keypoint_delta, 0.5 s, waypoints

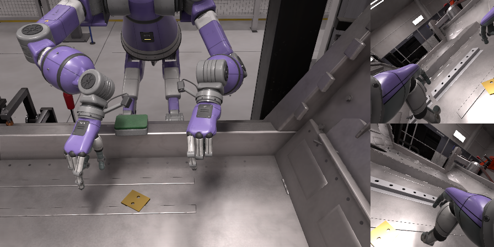R -230 550 523, 6 97 -22, -32 -19 -93, 47, tips 16 5 123, 15 89 124, 6 43 74, -10 40 66. L 30 505 524, 1 94 -34, 24 32 92, 40, tips 14 -9 115, 15 -84 116, 6 -44 74, -10 -40 66. Camera 947, 0 60 80, 100 0 0

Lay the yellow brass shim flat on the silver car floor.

R408447510472503474499479465t500499500i501500501m500500500r500500500 L401556482507501550483523543t500501500i500500500m500500500r499500500
